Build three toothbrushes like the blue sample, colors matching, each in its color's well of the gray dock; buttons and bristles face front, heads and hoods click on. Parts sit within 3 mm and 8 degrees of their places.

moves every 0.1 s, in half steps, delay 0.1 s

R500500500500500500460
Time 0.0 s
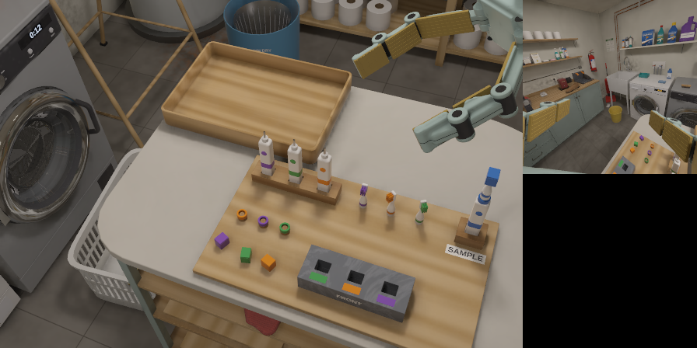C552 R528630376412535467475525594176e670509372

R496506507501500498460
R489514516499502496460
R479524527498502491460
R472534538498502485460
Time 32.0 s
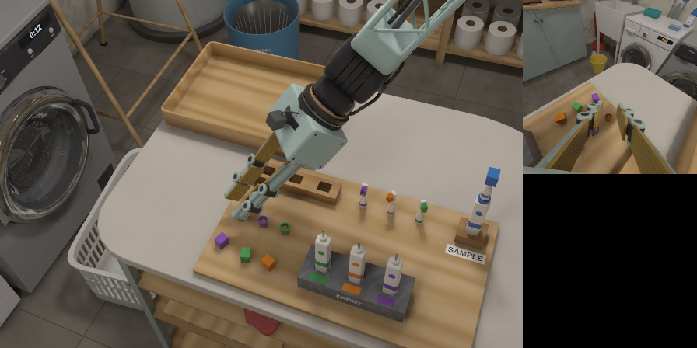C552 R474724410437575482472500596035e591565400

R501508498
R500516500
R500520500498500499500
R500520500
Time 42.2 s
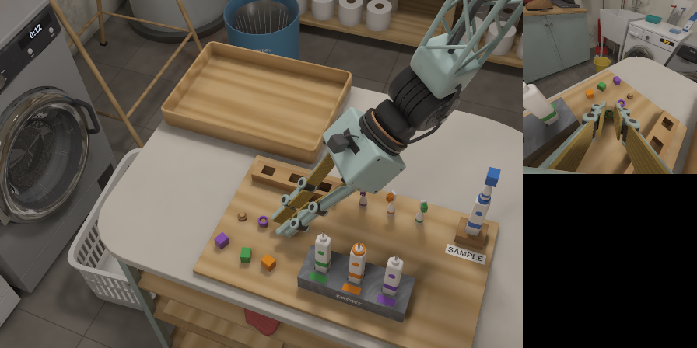C552 R495730401432571480472499596019e594561401

hold
R500500500500500500493
R500500500500500500504
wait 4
R500486500
R500470500
R503450497
R504436493
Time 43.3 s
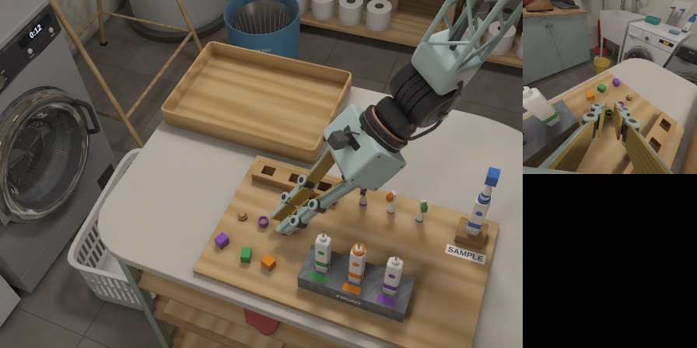C552 R495726401432571480472499596019e598557399

R511422483
R517414472
R525416459
R531424451
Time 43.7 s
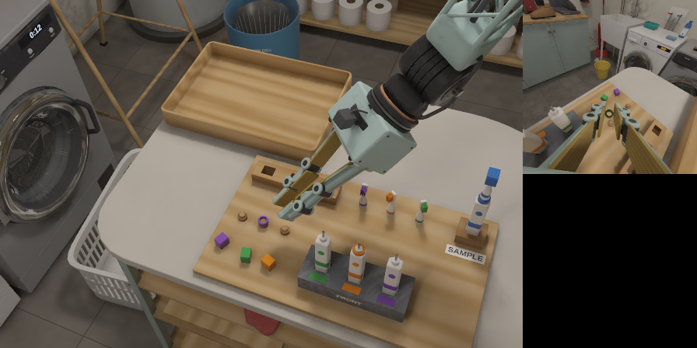C552 R498708396432571481472499596019e610543391

R536434444
R538444442498498499500
R534456448
R531468451
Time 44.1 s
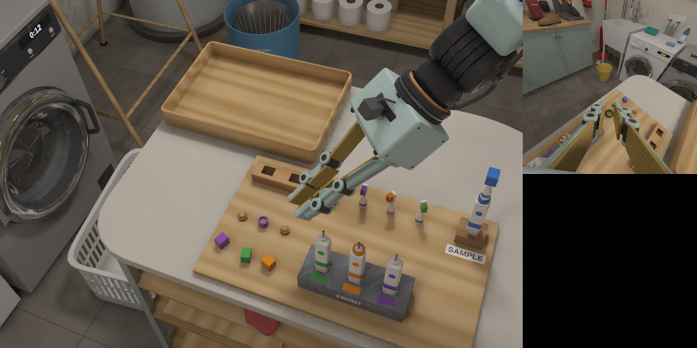C552 R506694385432571481473499596019e622532381

R525486459
R517502472
R509520484
R504532493
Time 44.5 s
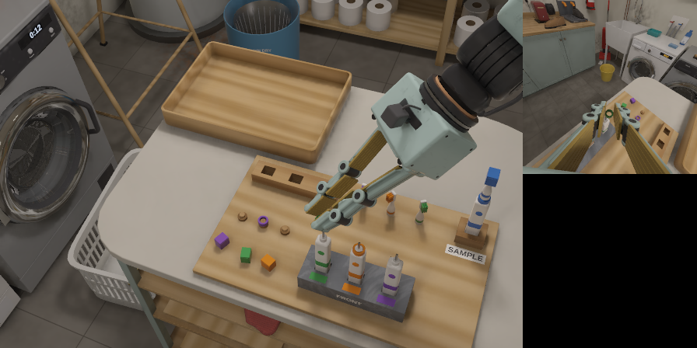C552 R511692377432571481472499596019e624530378

R500532500
R500524500
R502510501
hold
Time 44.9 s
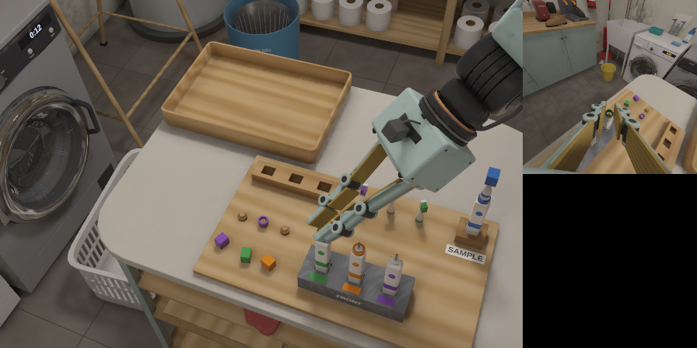C552 R511698376432571480471500596019e620533379

hold
hold
hold
R500502500
R500504500
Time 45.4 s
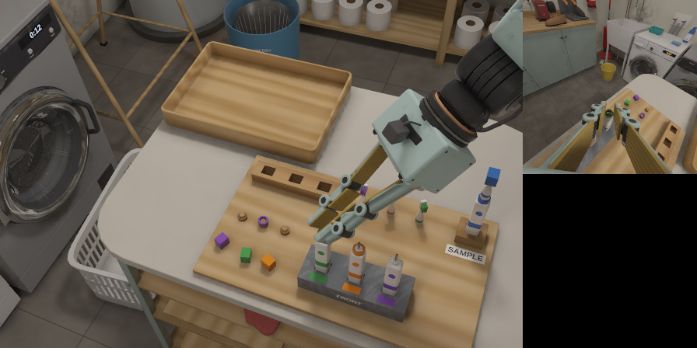C552 R511698376432571480471500596019e620533379

R498506499
R500508500
R500508500
R500508500
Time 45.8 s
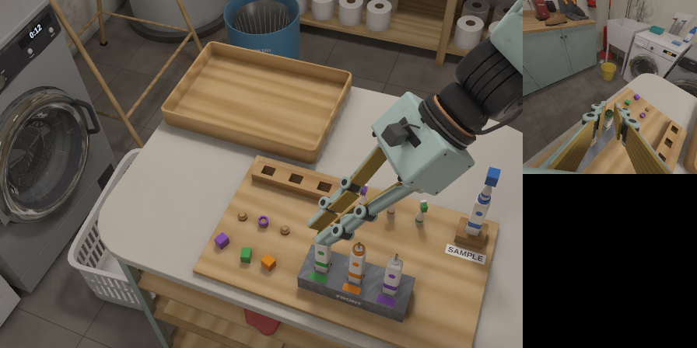C552 R511699376432571480471500596019e618533379

R500510500
R500510500
hold
hold
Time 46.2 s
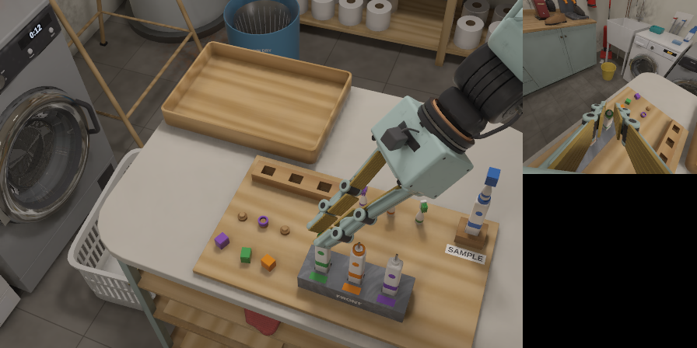C552 R511701376432571480471500596019e617534380

R500500500500500500513
hold
hold
hold
hold
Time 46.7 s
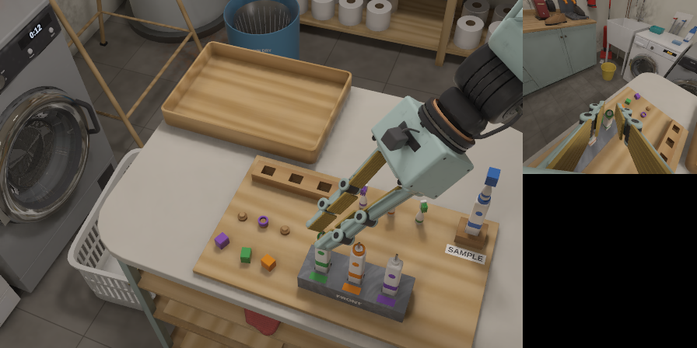C552 R511701376432571480471500596032e617535380

hold
R499484502
R497470503
R490462514500498500500
